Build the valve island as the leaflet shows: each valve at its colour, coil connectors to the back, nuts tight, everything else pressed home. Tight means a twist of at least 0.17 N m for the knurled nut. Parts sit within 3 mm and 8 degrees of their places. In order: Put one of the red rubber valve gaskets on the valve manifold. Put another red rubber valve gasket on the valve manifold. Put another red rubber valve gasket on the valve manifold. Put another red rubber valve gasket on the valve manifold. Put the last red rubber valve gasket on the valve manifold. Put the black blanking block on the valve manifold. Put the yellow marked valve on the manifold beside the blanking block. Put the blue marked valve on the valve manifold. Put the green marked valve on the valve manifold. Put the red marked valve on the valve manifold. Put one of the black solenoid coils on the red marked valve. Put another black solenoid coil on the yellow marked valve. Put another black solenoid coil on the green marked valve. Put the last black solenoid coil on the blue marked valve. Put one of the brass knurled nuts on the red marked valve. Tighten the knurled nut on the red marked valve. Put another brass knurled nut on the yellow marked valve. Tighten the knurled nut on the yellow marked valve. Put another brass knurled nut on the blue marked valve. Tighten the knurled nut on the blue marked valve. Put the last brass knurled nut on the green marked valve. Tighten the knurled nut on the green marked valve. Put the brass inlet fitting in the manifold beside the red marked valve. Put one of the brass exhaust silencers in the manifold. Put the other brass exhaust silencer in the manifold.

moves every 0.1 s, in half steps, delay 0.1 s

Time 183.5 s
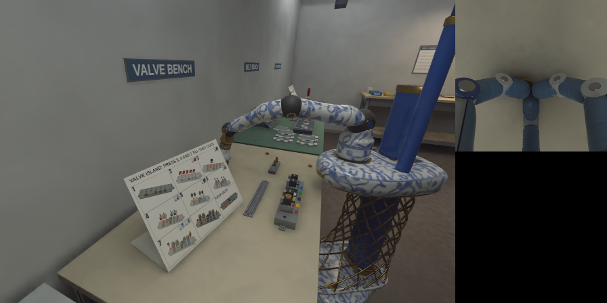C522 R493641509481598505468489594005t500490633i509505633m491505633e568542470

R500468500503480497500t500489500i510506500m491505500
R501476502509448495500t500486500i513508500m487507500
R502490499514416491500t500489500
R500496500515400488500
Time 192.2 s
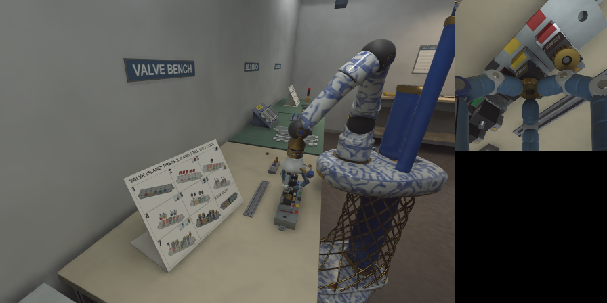C522 R567619434500600501403500524019t500482632i515507632m485508632e620495435

R501502502501614502500
R501502502501614502500
R501502502500614500500e521526460
R503502501500614500500i495498497
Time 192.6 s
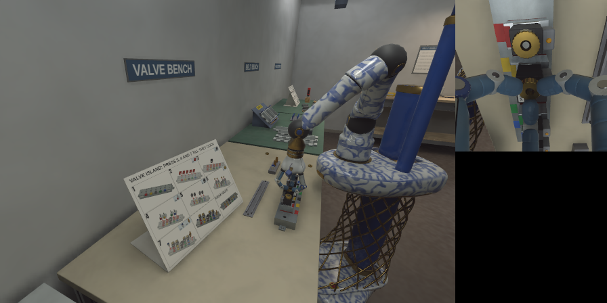C522 R567619434500600501454499589019t500481632i515507632m485508632e624499427

R503502501500614500500
R503502501500614500500
R502502499500614500500e522536462
R502502499500614500500
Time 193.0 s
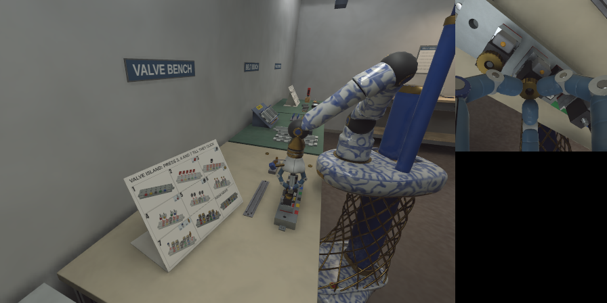C522 R567619434500600500537500593019t500481632i514507632m485508632e628505420

R502502499500614500500
R502502499502614499500
R502502499502614499500e519548461
R500502500500614500500
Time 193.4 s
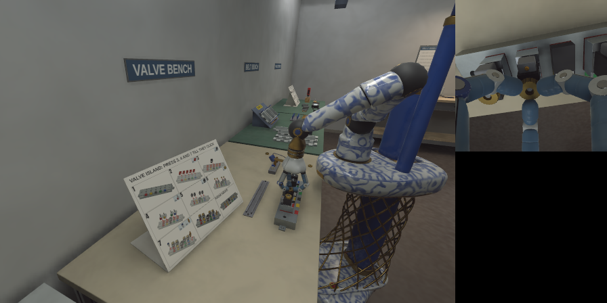C522 R567619434500600501594500534019t500481632i514507632m485508632e632512413

R500502500500606500500e513542472
R500502500500568500500
hold
hold
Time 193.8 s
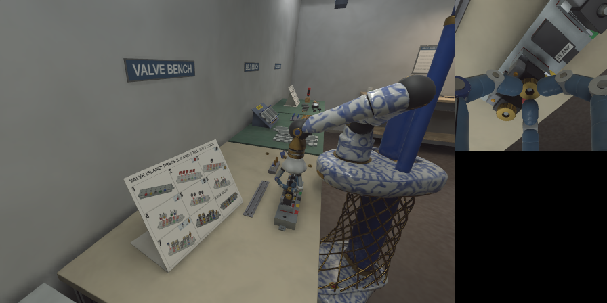C522 R567619434499600501596501473019t500482632i514507632m485508632e635520407

hold
Rt500502499i498499499m503497498
R498504501500496500500t500499500i499500500m501500500
R498504501500482500500i501500500m499500500
R498504501500462500500t500498500i502501500m498501500
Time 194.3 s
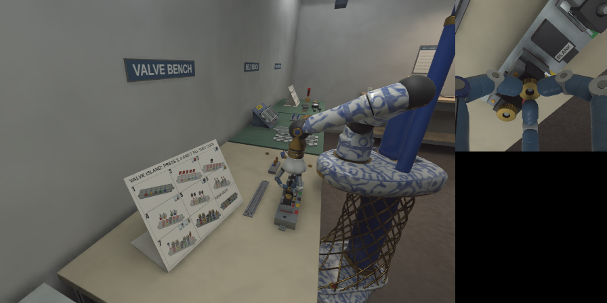C522 R567619434499600501597501475019t500481632i514507632m484508632e635520407

R498502501500428500500t500497500i503501500m497502500
R498502501500400500500t500496500i503501500
R500500500500388500500t500498500i503501500m497502500e489472521
R500498500500386500500t500499500i503502500m498501500
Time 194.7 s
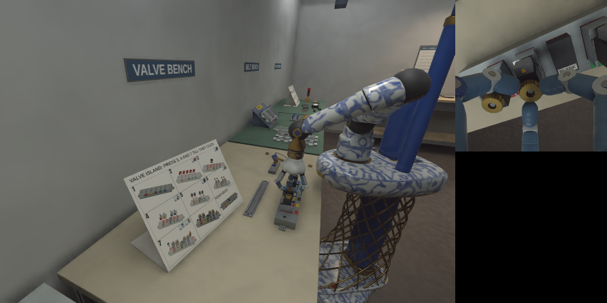C522 R567620434499600500595501532025t500478632i517509632m482509632e633516410

R500498500502386499500i502502501m499501501
R500500500500386500500m500501501e485468527
R500500500500384500500
R500498500500386500500m500501500
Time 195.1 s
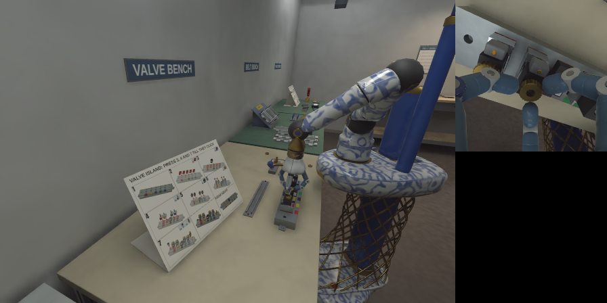C522 R567620434500600501538500592029t500477632i519511633m480511633e630509415

R500498500500386500500t500500501e484470532
R501500502500386500500
R500500500500386500500
R500498500500388500500
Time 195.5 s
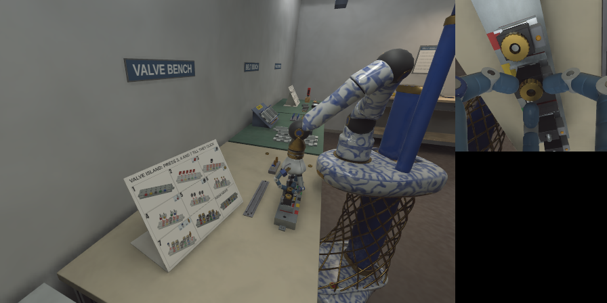C522 R567620434499600501455499589029t500477633i519511633m480511632e627502422

R500498500500388500500e482480532
R500500500500388500500
R500500500500386500500
R499500503502386499500
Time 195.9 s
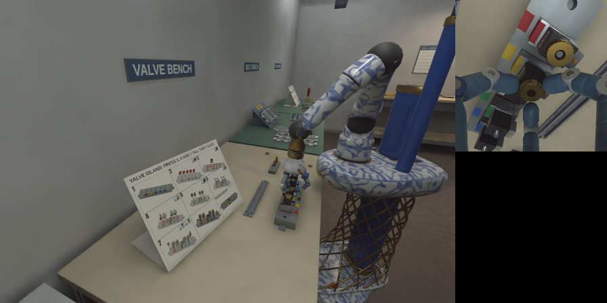C522 R567620434499600501404499526029t500477633i519511633m480511632e623497430

R500498500502386499500
R500498500499386498500e482488530
R500500500499388498500
R500500500500388500500
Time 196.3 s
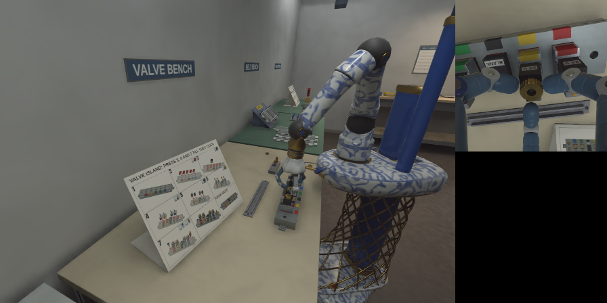C522 R567620434500600501417500445029t500477633i519511633m480511632e618494438

R500500500500386500500
R501500502500386500500
R500500500500388500500
R500498500502388499500
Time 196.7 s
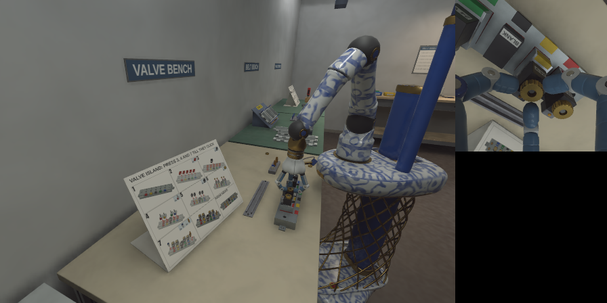C522 R567620434500600500487500401029t500477633i519511633m480511632e614491445

R500498500502388499500e488496524
R500500500500388500500
R500500500500386500500
R499500503500386500500
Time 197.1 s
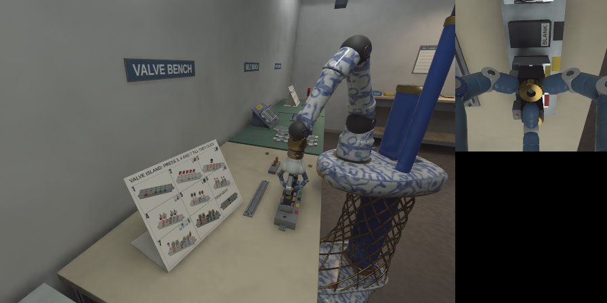C522 R568620434500600501565501424029t500477633i519511633m480511632e611491451

R500500500500388500500e484498525
R500500500500388500500
R500500500500386500500
R501500502500394500500e479504540
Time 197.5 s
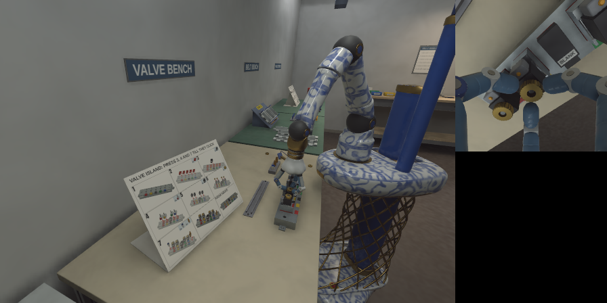C522 R568620434500600501600500499029t500477633i519511633m480511632e607490457

R501498502500436500500
R500498500500478500500
hold
R500500500
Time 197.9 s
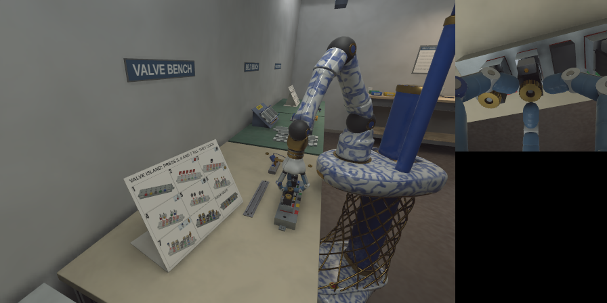C522 R568620434500600501592500539029t500477633i519511633m480511632e605490462

Rt500503500i497499500m502499500
Rt500505500i496498500m504498500
Ri496498500
Rt500501499i498499499m502499499
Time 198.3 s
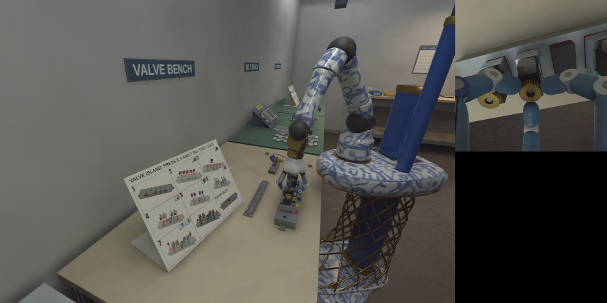C522 R568620434500600501592500538024t500481633i517510633m482510633e605490462

Rt500502498i496498498m504498498
hold
R500500500500508500500
R500500500500548500500e497502503
R500500500500590500500t500502499i497498498m504498498
